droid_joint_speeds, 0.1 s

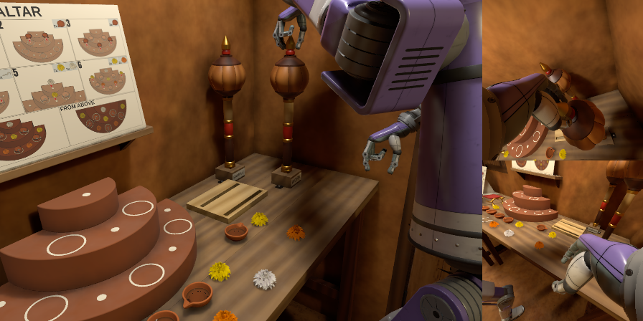R joints 37 64 -52 129 70 -44 11, 286 -94 166, -30 29 -91, 69 72 0, 28, tips 15 17 124, 15 77 126, 6 43 75, -10 40 66. L joints 128 -4 -99 45 75 -101 92, 616 15 482, 0 0 -100, -65 -76 0, 30, tips 15 -24 125, 24 -69 125, 7 -69 125, -10 -40 66. Torso joints 495. Base. Camera -428 598 562, 87 -34 -37, -37 -93 -2

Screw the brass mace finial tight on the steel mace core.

[0.00, 0.00, 0.00, 0.00, 0.00, 0.00, 0.00, 0.71, 0.000, 0.000, 0.000, 0.000, 0.000, 0.000, 0.000, 0.000, 0.000, 0.000, 0.000, 0.000, 0.00, 0.00, 0.00, 0.00, 0.00, 0.00, 0.00, 0.71, -0.001, -0.032, 0.000, -0.008, 0.028, 0.001, -0.001, 0.025, -0.006, 0.000, 0.000, 0.000, 0.000, 0.000, 0.000, 0.00]
